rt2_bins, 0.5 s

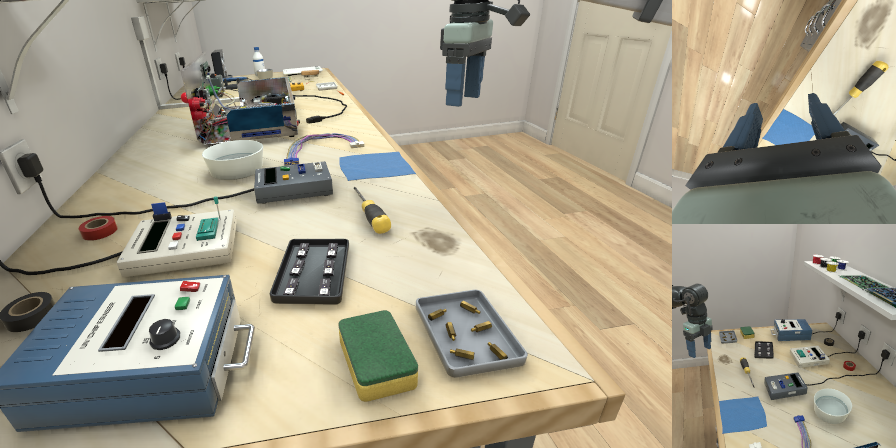R 781 132 190, 0 0 -100, 7 100 0, 65. Camera 498 894 365, 55 -68 -49, -80 -60 -7

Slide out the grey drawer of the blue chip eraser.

0 132 219 121 128 127 94 210
